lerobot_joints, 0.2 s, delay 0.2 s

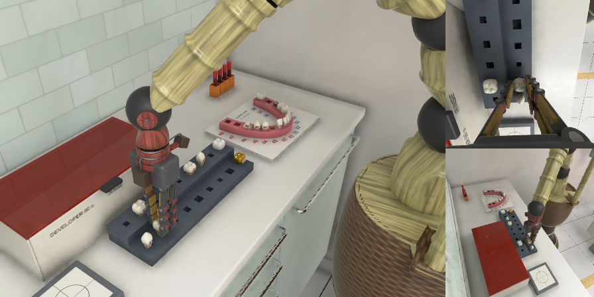R joints -38 20 28 88 0 43 -51, 499 371 65, 1 1 -100, -100 2 -1, 28. Torso joints 260. Camera 30 828 710, 45 -68 -58, -83 -56 0
{"j1.pos": -38.3, "j2.pos": 20.3, "j3.pos": 28.4, "j4.pos": 87.8, "j5.pos": 0.3, "j6.pos": 42.6, "j7.pos": -50.6, "grip.pos": 21, "t1.pos": 260.0}

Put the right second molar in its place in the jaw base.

{"j1.pos": -34.0, "j2.pos": 13.8, "j3.pos": 26.3, "j4.pos": 90.8, "j5.pos": 0.4, "j6.pos": 48.3, "j7.pos": -46.0, "grip.pos": 0, "t1.pos": 260.1}
